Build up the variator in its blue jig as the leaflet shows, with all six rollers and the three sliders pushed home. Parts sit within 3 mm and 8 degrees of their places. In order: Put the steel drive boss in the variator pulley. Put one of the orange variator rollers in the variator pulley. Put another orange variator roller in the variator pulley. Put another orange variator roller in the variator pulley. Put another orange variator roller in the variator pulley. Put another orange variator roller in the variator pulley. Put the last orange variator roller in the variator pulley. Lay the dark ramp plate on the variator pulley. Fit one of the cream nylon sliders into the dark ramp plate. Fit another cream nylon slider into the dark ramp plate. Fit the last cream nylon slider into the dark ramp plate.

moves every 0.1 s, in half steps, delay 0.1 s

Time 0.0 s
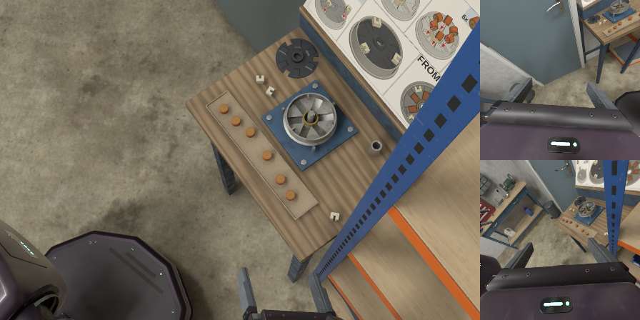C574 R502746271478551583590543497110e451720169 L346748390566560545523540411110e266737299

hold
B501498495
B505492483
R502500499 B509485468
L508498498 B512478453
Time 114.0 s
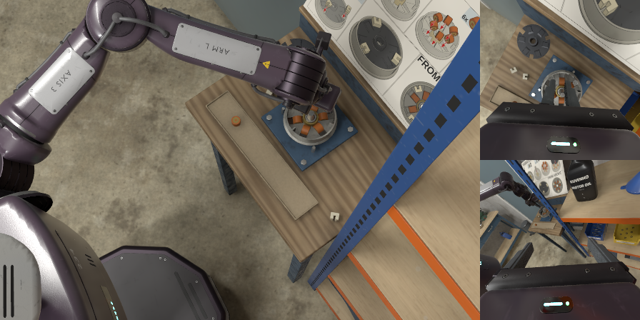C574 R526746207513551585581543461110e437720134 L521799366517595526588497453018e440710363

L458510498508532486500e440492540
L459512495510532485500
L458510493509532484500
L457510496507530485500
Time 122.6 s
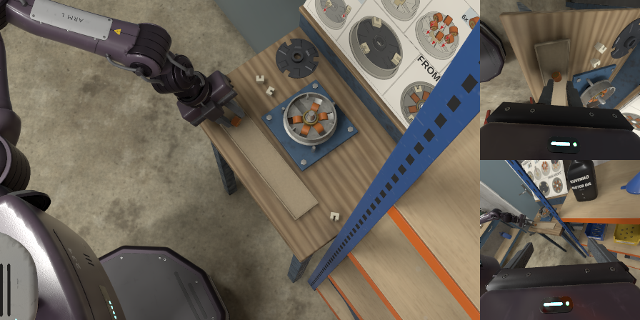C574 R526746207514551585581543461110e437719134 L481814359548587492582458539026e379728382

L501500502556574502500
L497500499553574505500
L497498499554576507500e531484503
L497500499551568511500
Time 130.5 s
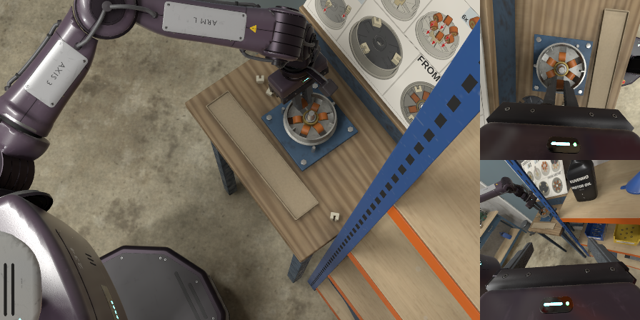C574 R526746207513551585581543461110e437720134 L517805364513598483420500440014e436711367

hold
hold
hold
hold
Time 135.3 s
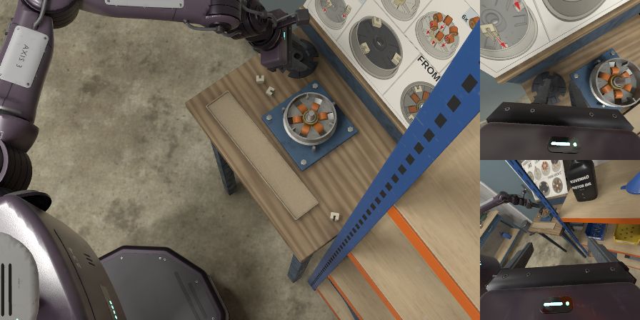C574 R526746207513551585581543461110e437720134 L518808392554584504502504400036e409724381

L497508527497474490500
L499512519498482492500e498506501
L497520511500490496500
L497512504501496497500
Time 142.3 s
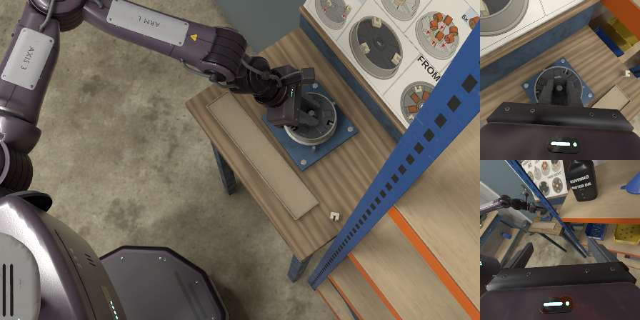C574 R526746207514551585581543461110e437720134 L523806358560580494491500400026e412725380

L497506499
hold
hold
L497500499500500500510
L497500499500502500507
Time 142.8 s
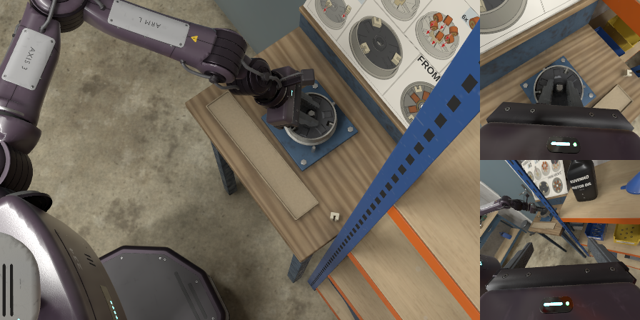C574 R526746207513551585581543461110e437720134 L523807358560580495491500400026e413726380

hold
hold
hold
hold
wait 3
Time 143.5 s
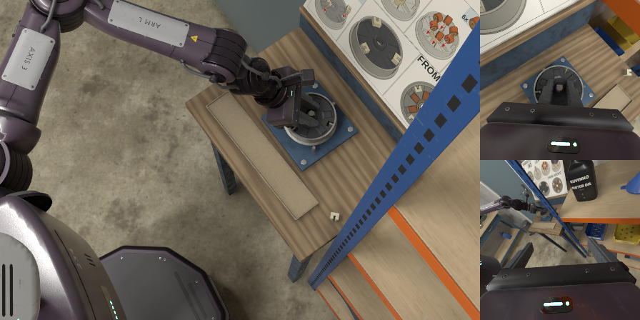C574 R526746207514551585581543461110e437720134 L523807358560580494490500400026e413726380

hold
L499496503
L498492501
L498486501
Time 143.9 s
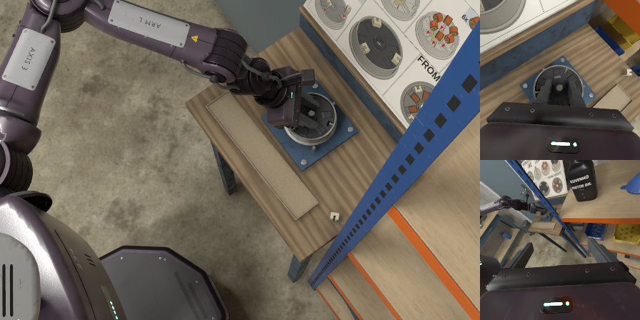C574 R526746207513551585581543461110e437720134 L523807358560580494490500400033e413726380

L498480501
L495476503
L485466510500506500500
L475462521500514500497e472478506
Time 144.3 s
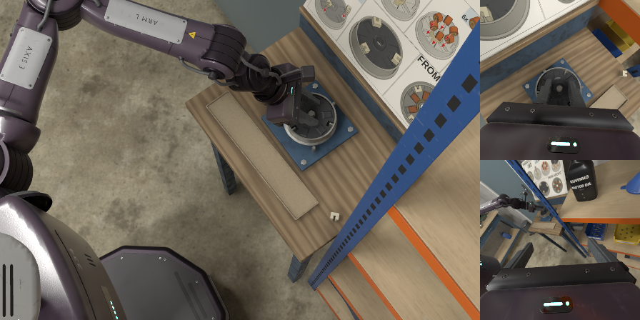C574 R526746207513551585581543461110e437720134 L523803358560580494489500401033e412724381

L457484535500524500500
L445512546498532501500
L441524550498534501500
L443526550500534500500
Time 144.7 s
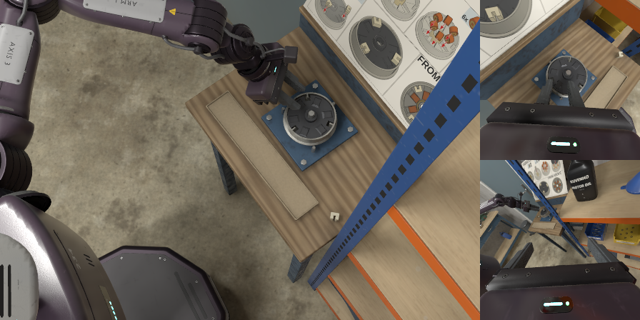C574 R526746207514551585582543461110e437719134 L513801366557580482470500405030e402722382

L448530542500530500500
L456534533500524500500
L472532520500514500500
L485528510
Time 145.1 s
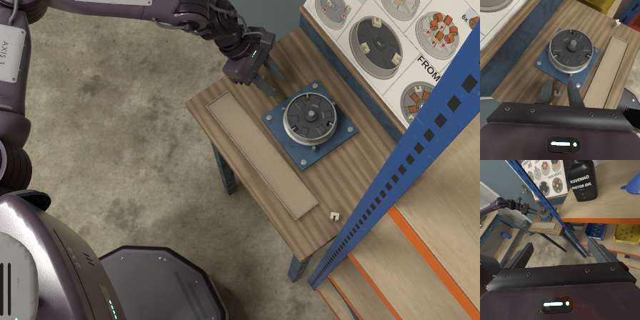C574 R526746207514551585581543461110e437719134 L504807374553580471452500412030e396724383

L494516506
L498504501501500502500
L499498498
hold
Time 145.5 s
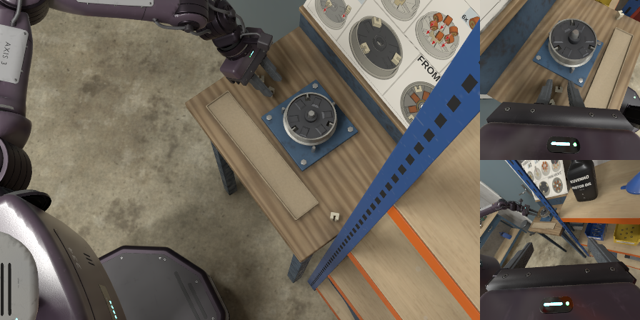C574 R526746207514551585581543461110e437719134 L502811376551580470450500413030e397725383

hold
L497510499499502498500
L499522498499506498500
L499524498
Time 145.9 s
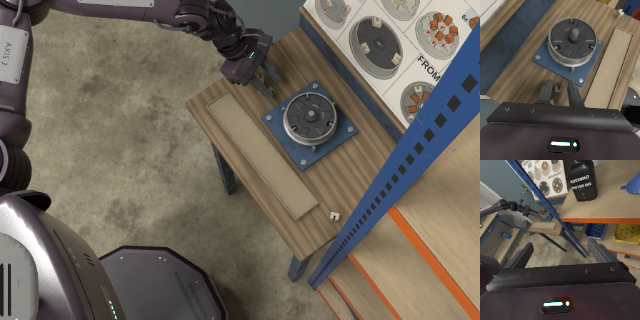C574 R526746207514551585581543461110e437719134 L502813376551580469449499414030e397725383

L498518501
L498514501
L497512499500500500478
L497508499
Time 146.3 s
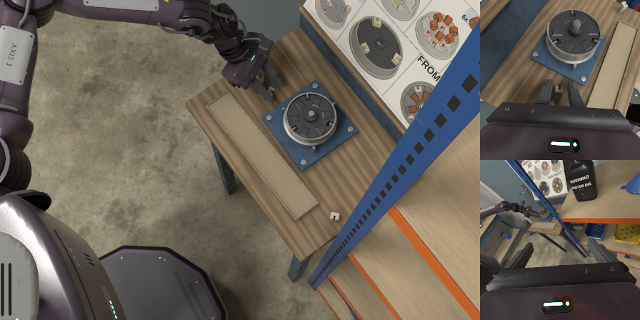C574 R526746207514551585581543461110e437719134 L502817376551580468448499415030e399727383

L497504499
hold
hold
hold
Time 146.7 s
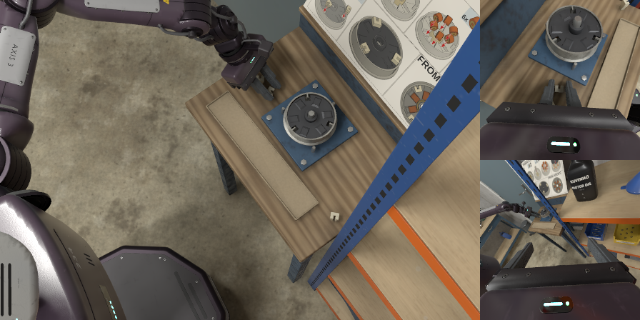C574 R526746207514551585581543461110e437719134 L502818375551580468448499415017e399728383

L498498501
hold
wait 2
L501468497
L504436495
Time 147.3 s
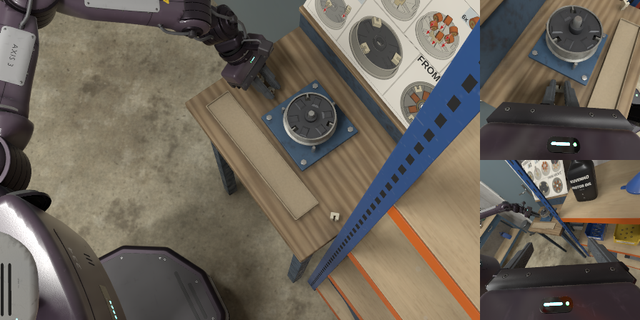C574 R526746207514551585581543461110e437719134 L502818376551580468448499415016e399728383

L517418486500496500500
L536414469500494500500e518468495
L557430455501492502500
L571452447501488502500
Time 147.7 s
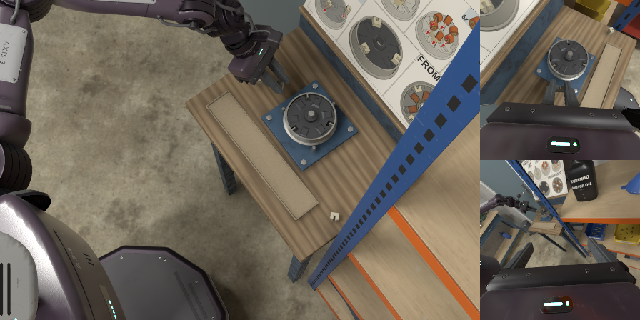C574 R526746207514551585582543461110e437720134 L508800371552580470451500413016e399722383

L578470439500488500500
L578482439502488499500
L568504449501490497500
L551526461499494498500
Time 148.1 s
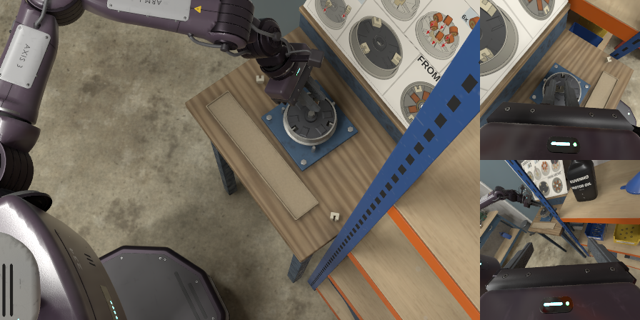C574 R526746207513551585581543461110e437720134 L526795358554581475459500409016e413719380

L528534476499496498500
L512530489
L501518497
hold
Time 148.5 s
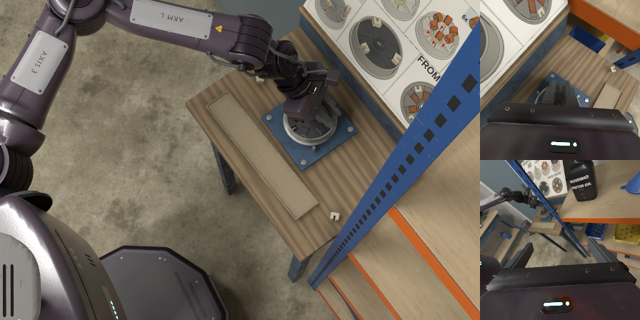C574 R526746207513551585581543461110e437720134 L533801353555580476461500408016e422723377

hold
hold
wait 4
L498498501
L499498503
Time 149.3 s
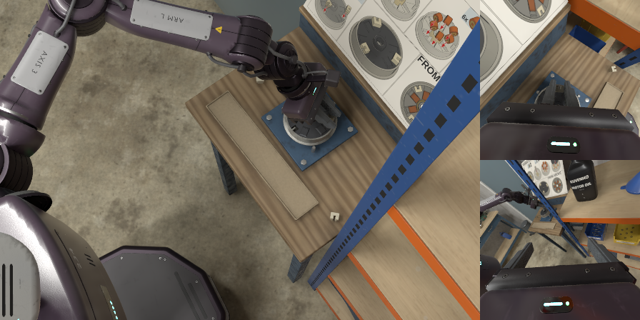C574 R526746207513551585581543461110e437720134 L532802353555580477461500408016e422723377

hold
hold
L496498500
hold
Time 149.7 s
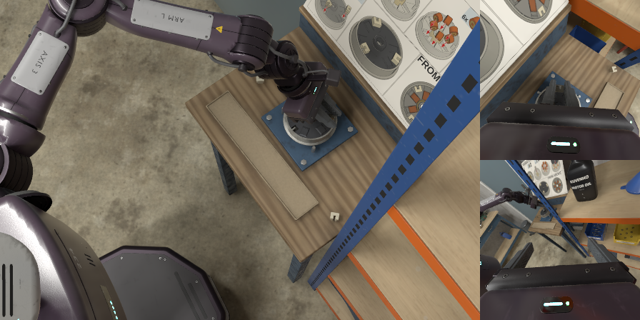C574 R526746207513551585581543461110e437720134 L533802354555580477461500408016e422723377

hold
L498502501
L497504499
L497508499
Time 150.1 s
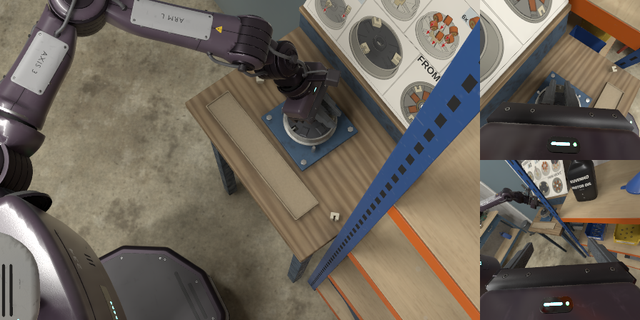C574 R526746207514551585581543461110e437720134 L533802354555580477461500408016e422723377

L497508499
L496508502
L496508502
L497510499
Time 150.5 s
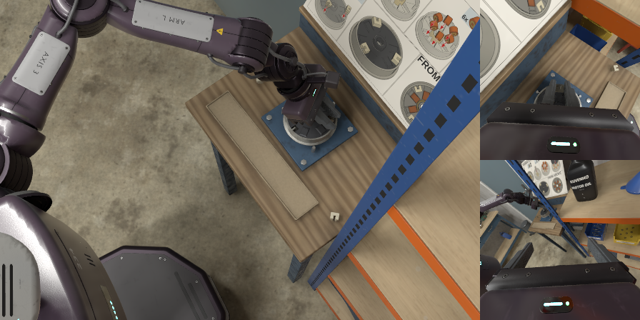C574 R526746207513551585581543461110e437720134 L532804354555580477461500408016e422724377

L497510499
L496510502
L498506501
L497504499
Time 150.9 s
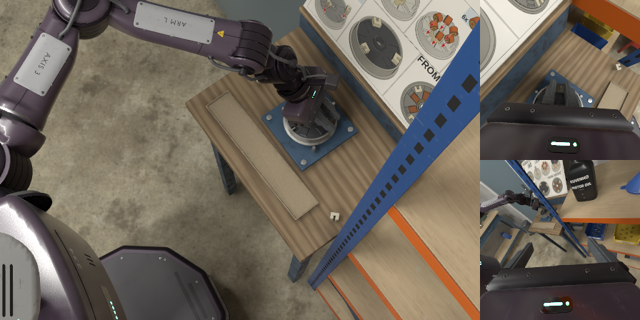C574 R526746207513551585581543461110e437720134 L533806353555580477461500408016e422725377

hold
hold
L496498502500500500510
L496498502500500500507
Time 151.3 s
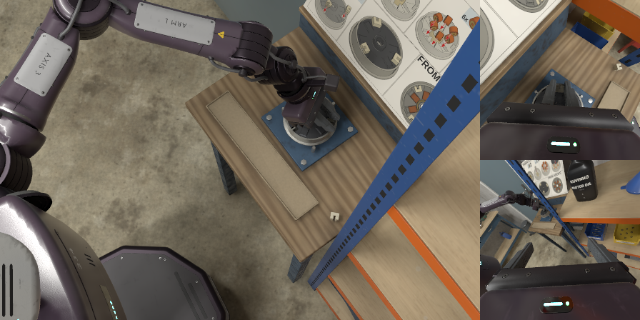C574 R526746207513551585581543461110e437720134 L533807353555580477461500408016e423726377

hold
hold
hold
hold
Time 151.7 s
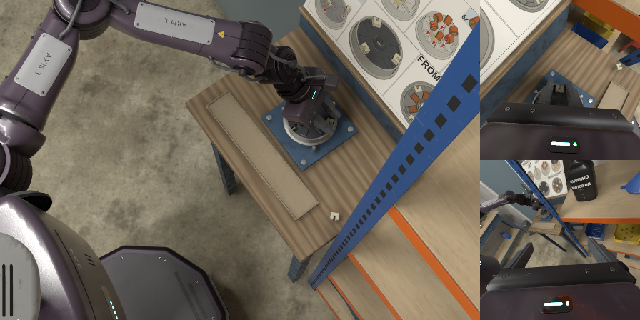C574 R526746207514551585581543461110e437720134 L532807353555580477461500408026e423726377

L497496499
L497486499
L498476496
L500472479500498500500e507480496
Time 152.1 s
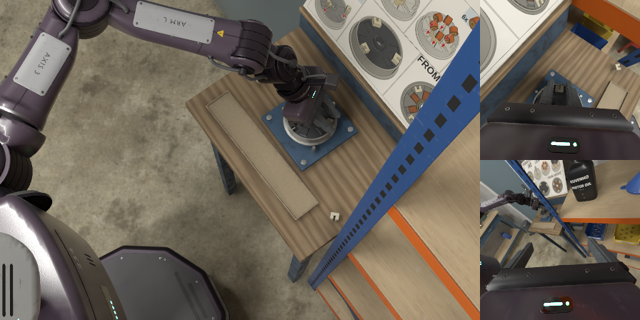C574 R526746207513551585581543461110e437720134 L532805353555580477461500408023e422725377

L499474457500494500503e511484494
L501490431501490502500
L501510410499488503500
L502516403499486503500
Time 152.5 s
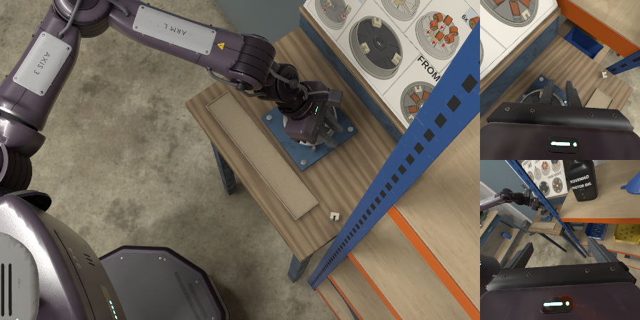C574 R526746207514551585581543461110e437720134 L533802341556581480466500406025e424723376

L501514406501486502500
L500516409501488502500
L501516410501488502500
L501514418501488502500
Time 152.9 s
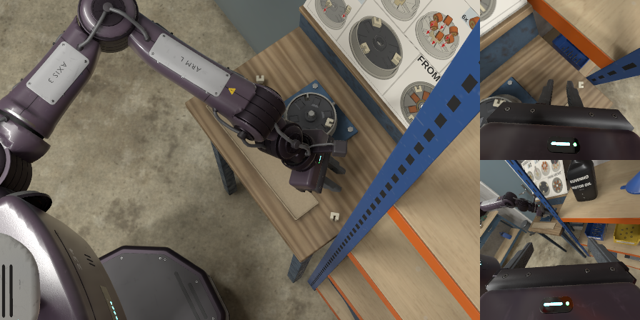C574 R526746207513551585581543461110e437720134 L534806320556582486476500403026e434725371

L499514432501492502500e545504462
L499516460500494500500
L499520482
L497514495500500500500
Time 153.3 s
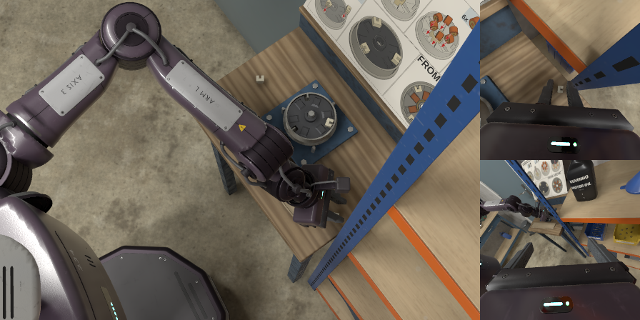C574 R526746207514551585581543461110e437720134 L535810308556582490482500402026e443727363

hold
hold
L497498499
hold
hold
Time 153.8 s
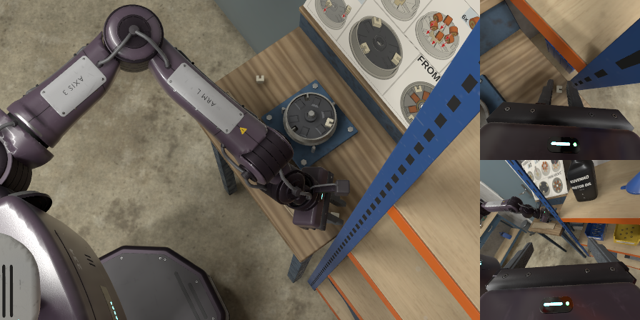C574 R526746207514551585581543461110e437720134 L535811307556582490482500402026e444728363

hold
L498512501
L498522501500498500500
L497522499
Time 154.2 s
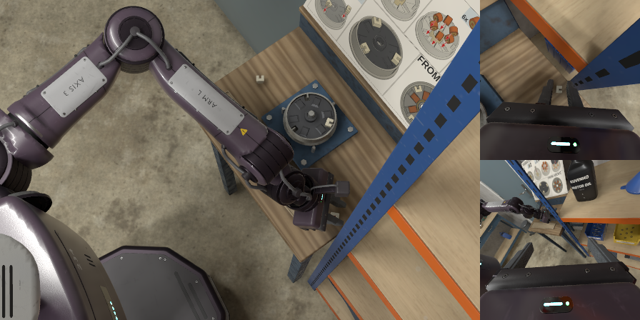C574 R526746207514551585581543461110e437720134 L535812307556582490482500402026e444729362

L497518499
L497516499
L496512502500500500480
L496506502
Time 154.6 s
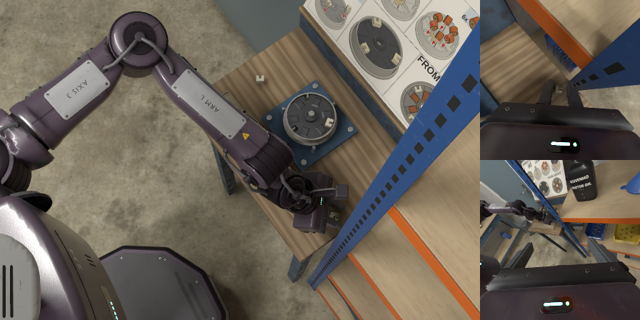C574 R526746207513551585581543461110e437720134 L535817307556583490483500402026e445731362

L498502501
hold
hold
hold
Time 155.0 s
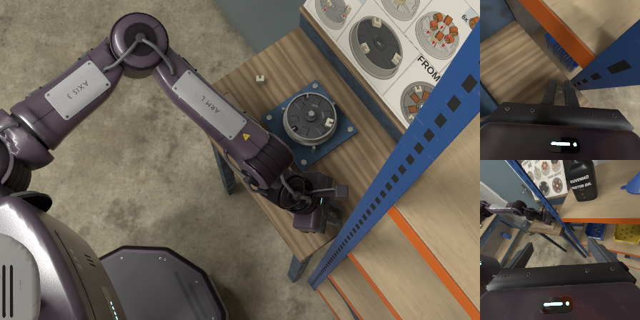C574 R526746207513551585581543461110e437720134 L535818307556583490483500402013e445732361

hold
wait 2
L491472509499502498500
L483444519499504498500
L471432534500512500500
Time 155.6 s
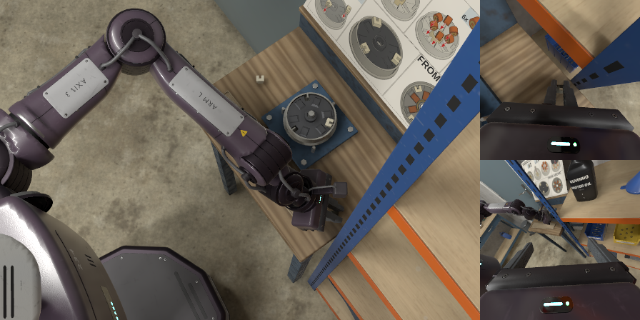C574 R526746207513551585581543461110e437720134 L534814308556582489482500402012e444731363

L461434549501520502500
L461446562500526500500
L464464568500532500500
L468480567498534501500
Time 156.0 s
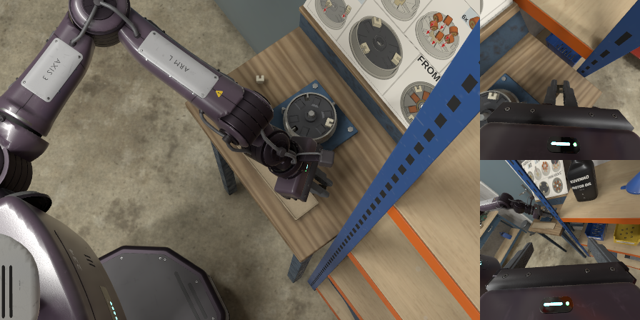C574 R526746207514551585582543461110e437720134 L526801320554582481466500406012e431723372

L472488565498536501500
L473492567500536500500e461486517
L475492566500534500500
L475494566500534500500
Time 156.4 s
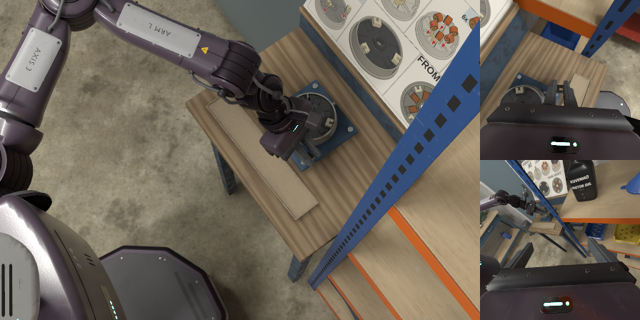C574 R526746207513551585581543461110e437720134 L521799334546582467442500419012e420720378

L474494565500534500500
L474498557500530500500
L480502547500524500500
L487514530500516500500
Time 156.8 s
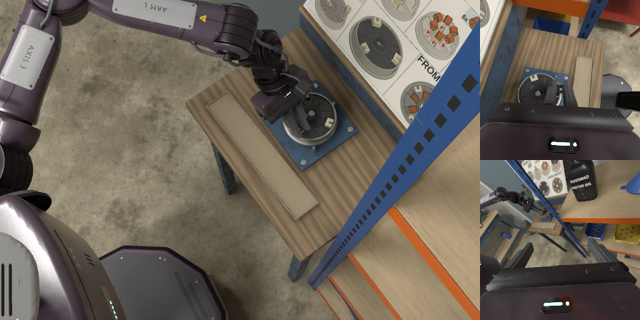C574 R526746207514551585581543461110e437720134 L515798348537582457424500435012e416718379

L493522515500508500500
L494518506
hold
hold
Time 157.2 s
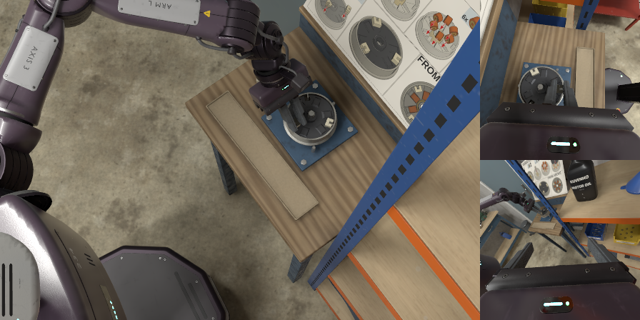C574 R526746207513551585581543461110e437720134 L514802351534582454420500440012e417719379

hold
hold
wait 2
L500500500500502500500
L499502498
